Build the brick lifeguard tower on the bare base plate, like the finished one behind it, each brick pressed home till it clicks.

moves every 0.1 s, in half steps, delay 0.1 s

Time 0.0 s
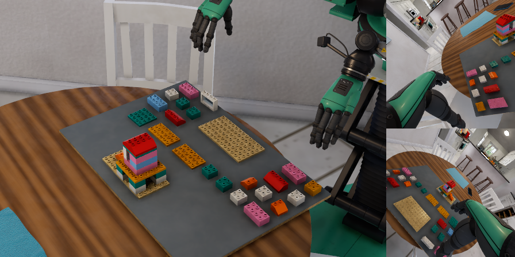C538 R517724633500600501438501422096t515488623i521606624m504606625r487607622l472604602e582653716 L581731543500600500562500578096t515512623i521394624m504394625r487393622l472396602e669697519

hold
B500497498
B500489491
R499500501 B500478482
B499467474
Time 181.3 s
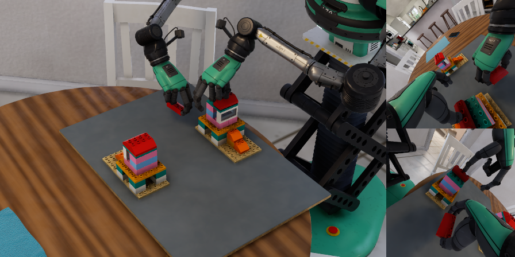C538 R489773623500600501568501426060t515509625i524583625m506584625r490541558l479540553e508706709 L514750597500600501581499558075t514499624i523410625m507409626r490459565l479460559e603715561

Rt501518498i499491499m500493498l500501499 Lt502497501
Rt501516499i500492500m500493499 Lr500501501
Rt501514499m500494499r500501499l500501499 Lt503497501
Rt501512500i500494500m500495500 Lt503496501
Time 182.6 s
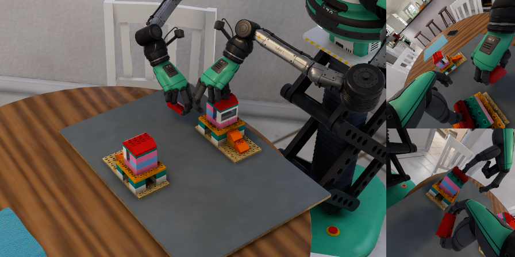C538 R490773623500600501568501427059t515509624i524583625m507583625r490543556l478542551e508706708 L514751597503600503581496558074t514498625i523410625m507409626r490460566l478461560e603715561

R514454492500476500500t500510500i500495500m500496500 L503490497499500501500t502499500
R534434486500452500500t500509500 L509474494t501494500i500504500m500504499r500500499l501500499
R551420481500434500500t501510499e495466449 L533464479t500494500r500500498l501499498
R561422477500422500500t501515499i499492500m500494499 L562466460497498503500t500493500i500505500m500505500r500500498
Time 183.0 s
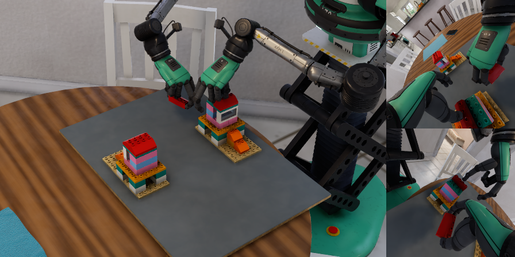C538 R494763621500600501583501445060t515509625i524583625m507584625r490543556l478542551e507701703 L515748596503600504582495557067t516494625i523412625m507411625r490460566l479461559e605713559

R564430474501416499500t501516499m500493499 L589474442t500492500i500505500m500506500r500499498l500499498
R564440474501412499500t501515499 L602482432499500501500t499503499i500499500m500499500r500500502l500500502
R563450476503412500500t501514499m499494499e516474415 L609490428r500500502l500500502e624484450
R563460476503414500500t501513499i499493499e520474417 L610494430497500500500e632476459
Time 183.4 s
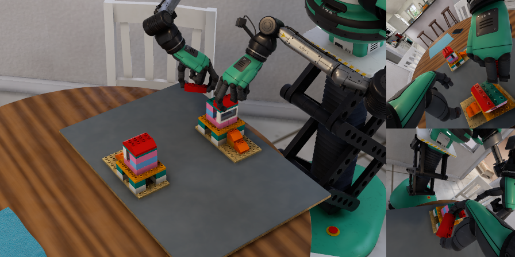C538 R506749616500600500600500501059t515510625i524583626m507584625r490543556l478542551e509696688 L533743584501600502581498558060t515490625i523415625m507415625r490460565l479460559e625711549

R558484477503420500500t501512499m500495499e524486424 L610498430t500502500l500501500e642470471
R553512480501428499500e525496434 L610500430
R537532487501448499500t501511499i500494500e521496455 L604502433500500500500
R519538493500474500500m500496499e510498476 L593502441499500501500
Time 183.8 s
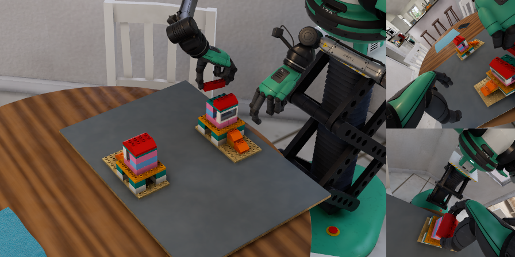C538 R518747612500600501585500552059t515509624i523583625m507583625r490543556l478542551e513694674 L555743570501600500581499558066t515494624i523413625m507413625r490460566l479461559e655704545

R504528499t501510500 L572500453
L547502471
R499504501500500500500i500495500 L524502485
Rt500512500i500494500 L509502492
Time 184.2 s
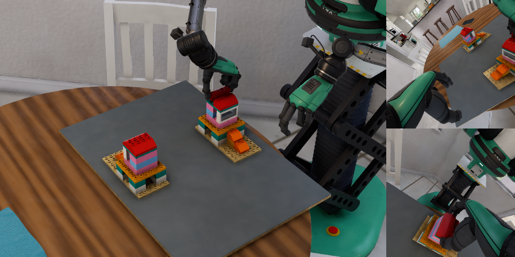C538 R519752611500600501582500558060t515509625i524583625m507584625r490543556l478542551e514694673 L569743562500600500581500558066t515494624i523413625m507413625r490460566l479461559e671697548

Rt501515498i499492499m500494499
Rt501517498i499491499m500493499
Rt501518498i499490499m499492499
Rt501516499i499492500m499493499
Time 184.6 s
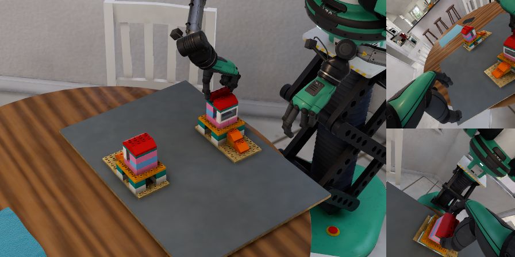C538 R519752611500600501581500558059t515510624i524583625m507584625r490543556l478542551e514694673 L569743561500600500581500558066t515494624i523413625m507413625r490460566l479461559e671697548

Rt501513499i499493500m500494499
R501500501t500510500i500494500m500495500
Rt500509500m500496500
Ri500495500
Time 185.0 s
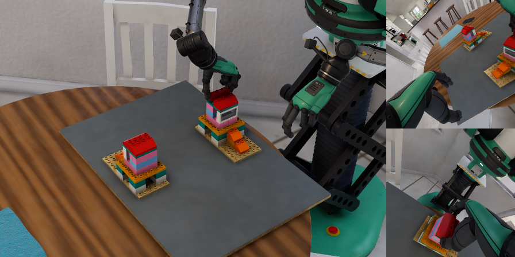C538 R519752611500600501581500558059t515509624i524583625m506584625r490543556l478542551e514694674 L569743561500600500581500558066t515494624i523413625m507413625r490460566l479461559e671697548

Rt501511499
Rt501515499i499493500m500494499
Rt501516499i499492500m500493499
R503504500499500499500t501514499i499492499
R503510500499502496500t501513499m500494499
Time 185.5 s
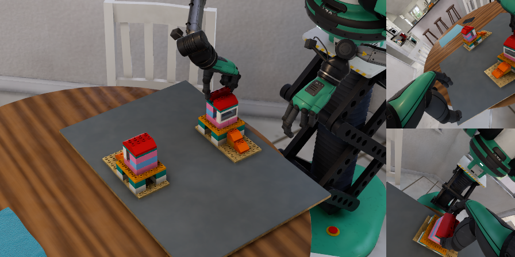C538 R519752611500600501581500558059t515510624i524584626m506584625r490543556l478542551e514695674 L569743561500600500581500558066t515494624i523413625m507413625r490460566l479461559e671697548

R503510500
R503506497t501512499i500493500m500495499
R504502496t500511499i500494500
R503502494t500510499m500496499
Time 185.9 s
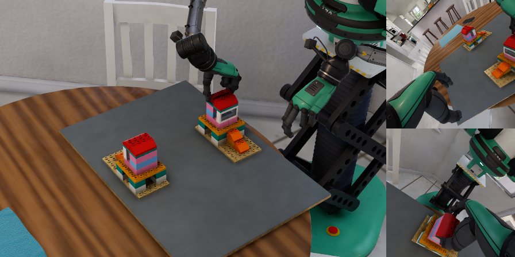C538 R520754611502600500582499557059t515509624i524583625m507584625r490543556l478542551e514696673 L569743561500600500581500558066t515494624i523413625m507413625r490460566l479461559e671697548

Ri499495500
R500500497
Rt501509500
R503500500
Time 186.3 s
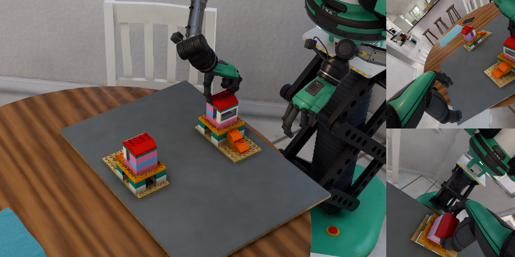C538 R520754610502600500582499557060t515509624i524584625m507584625r490543556l478542551e514696673 L569743561500600500581500558066t515494624i523413625m507413625r490460566l479461559e671697548

R504500501
Rt501510500
Rt501513500i500494500
R499502501t500514499m500495499
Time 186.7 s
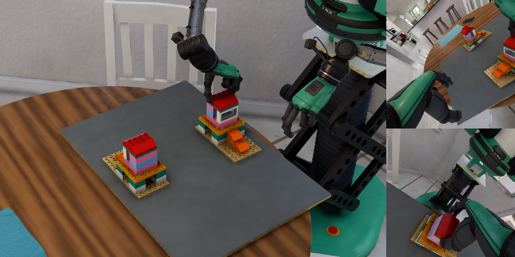C538 R520754611501600500582499557059t515509624i524583626m507583625r490543556l478542551e514696673 L569743561500600500581500558066t515494624i523413625m507413625r490460566l479461559e671697548

Ri500493499
R499504501t501515498m499494499
R499506501t501514499
R499508501t501513500i499494500m500495500
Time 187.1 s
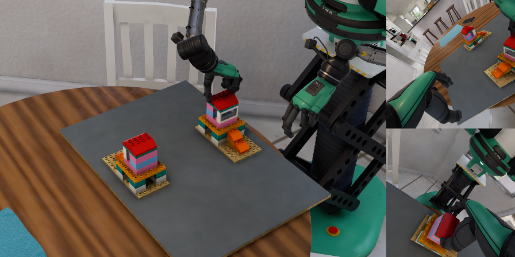C538 R520754611501600500582499557059t515509624i524583625m506583625r490543556l478542551e514696673 L569743561500600500581500558066t515494624i523413625m507413625r490460566l479461559e671697548

Rt501510500i499495500m500496500
Rt501509500m500497500
hold
Rt501510500m500496500
Rt501507500i500496500m500497500
R500502500t500502500i500499500m500499500
R500498500t500499500i500501500m500501500
Rt500499500i500502500m500502500
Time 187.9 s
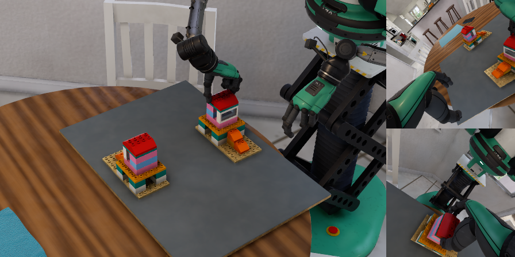C538 R520755611502600500582499557061t515508624i524584625m506584625r490543556l478542551e514696673 L569743561500600500581500558066t515494624i523413625m507413625r490460566l479461559e671697548

R499496501t500498500i500502500m500502500
R500494500t500498500i500503500m500503500
R501488501t500495500i500505500m500505500r500499502l500499501
R501474501t500497500l501498503
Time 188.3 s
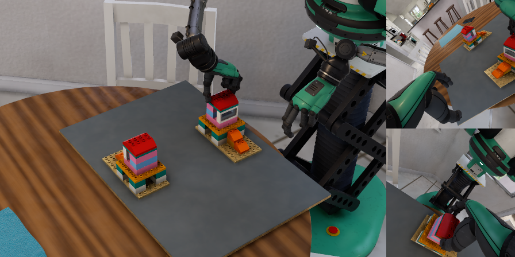C538 R520753611501600500582499557068t515505624i524588625m506588625r490542557l478541551e514696673 L569743561500600500581500558066t515494624i523413625m507413625r490460566l479461559e671697548

R506458506r500498506l501498505
R522452520r500499504l500500504e487474527
R539462535501498501500l500500503
R542494538r500500502
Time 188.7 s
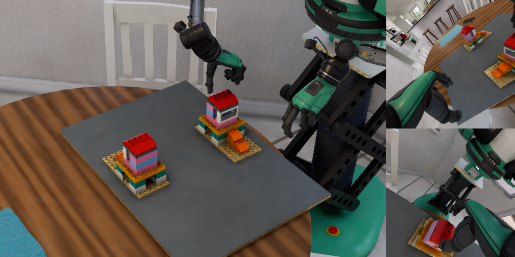C538 R524745614501600500582499558072t514503624i524590625m506590625r490541562l478540556e512692678 L569743561500600500581500558066t515494624i523413625m507413625r490460566l479461559e671697548

R535526530501500501500l500500502
R518536516r500500502
R506530506r500500502
R500536500r500500502l501500501
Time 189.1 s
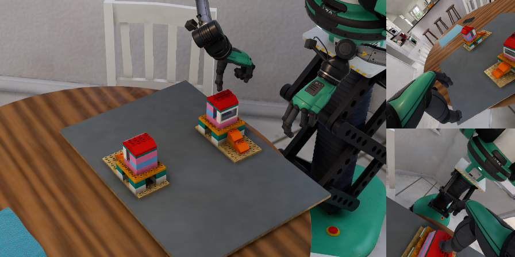C538 R528750618500600501582500558072t514503624i524590625m506590625r490541564l478540558e510694682 L569743561500600500581500558066t515494624i523413625m507413625r490460566l479461559e671697548

R500544500
R500542503 L500500500
R496538501t500502501l500499501
hold
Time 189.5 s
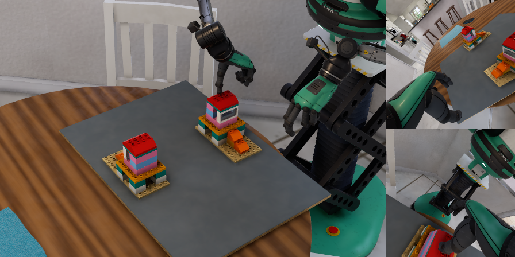C538 R529752619496600497582505557075t514500624i524590625m506590625r490541565l479540559e510695683 L570743562500600499581500558066t515494624i523413625m507413625r490460566l479461559e671697548

Rt501504501
R496530499507498490500t501504501
R499514501504500496500t501505501e501500496
R500496503503502497500t500506501i500497500m500497500e499490504
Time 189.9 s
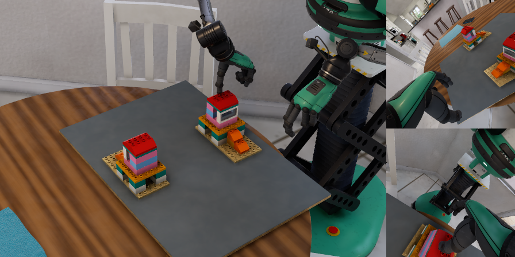C538 R529752618495600496582507558074t515501624i524590625m506590625r490541565l478539560e510694684 L570743561500600500581500558066t515494624i523413625m507413625r490460566l479461559e671697548

R496478507503508497500t501511501i500495501m500496500l501500499
R491466517503518494500t501520499i500490500m500491499r500500498l501500497
R480464536501540496500t502529496i499485499m500486498r500500497
R466472555501562496500t499494500i500503500m500502501r500500501l500500501
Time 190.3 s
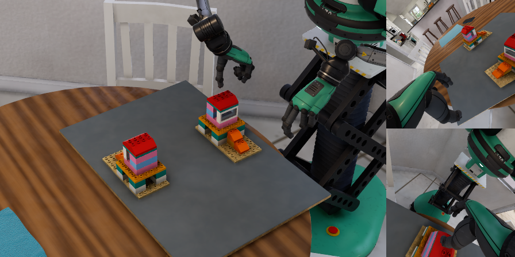C538 R527747622495600497589505545042t516522624i523579625m506580624r490541564l479539557e508692690 L569743561500600500581500558066t515494624i523413625m507413625r490460566l479461559e671697548

R455480566501578496500t499484501m500507501l500500502e487494619
R452488568501584496500e496492629
R451494570500584497500r500500501e508496632
R452496571500584497500e520498630
